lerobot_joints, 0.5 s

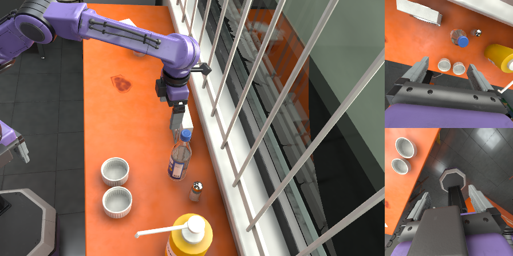R joints 129 15 84 87 87 119 -149, 424 11 1226, 0 0 -100, 0 -100 0, 94. L joints 140 6 -23 54 44 -105 -118, 589 410 1207, 0 0 -100, 78 -63 0, 94. Torso joints 787. Camera 882 -130 1896, -24 59 -77, 83 54 16
{"right_j1.pos": 128.6, "right_j2.pos": 15.4, "right_j3.pos": 83.7, "right_j4.pos": 86.8, "right_j5.pos": 86.6, "right_j6.pos": 118.9, "right_j7.pos": -148.8, "right_grip.pos": 100, "left_j1.pos": 139.9, "left_j2.pos": 5.9, "left_j3.pos": -23.4, "left_j4.pos": 53.9, "left_j5.pos": 43.8, "left_j6.pos": -105.0, "left_j7.pos": -118.2, "left_grip.pos": 100, "t1.pos": 787.4}

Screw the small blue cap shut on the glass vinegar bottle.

{"done": true}
